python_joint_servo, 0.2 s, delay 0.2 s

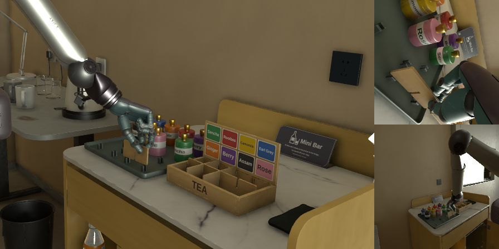R joints -55 60 -43 119 28 -13 -3, 499 9 64, 1 -50 -87, 100 2 0, 0, tips 15 39 124, 24 52 126, 5 53 125, -9 40 58, -20 38 54. Torso joints 732. Base. Camera -142 -871 417, 65 72 -25, 75 -66 5
arm.servo_j([-0.952, 1.054, -0.752, 2.083, 0.481, -0.218, -0.049])
arm.gripper.move(0.000)
arm.move_thumb(0.015, 0.039, 0.124)
arm.move_index(0.024, 0.052, 0.126)
arm.move_middle(0.005, 0.053, 0.125)
arm.move_ring(-0.009, 0.040, 0.058)
arm.move_little(-0.020, 0.038, 0.054)
torso.move(0.732)
base.move(0.000, 0.000, 0.000)

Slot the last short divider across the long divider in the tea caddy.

arm.servo_j([-0.600, 0.803, -0.595, 2.175, -0.003, -0.452, -0.174])
arm.move_thumb(0.018, 0.059, 0.115)
arm.move_index(0.021, 0.041, 0.122)
arm.move_middle(0.005, 0.045, 0.121)
arm.move_ring(-0.010, 0.041, 0.058)
arm.move_little(-0.020, 0.039, 0.054)
